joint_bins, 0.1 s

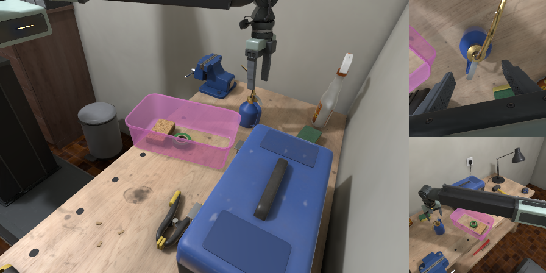R joints -31 369 -6 -83 42, 857 444 181, 16 -3 -99, 19 98 0, 80. Torso joints 754. Camera 1036 -319 564, -32 69 -65, 87 48 8

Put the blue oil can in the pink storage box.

128 128 128 128 128 185 120
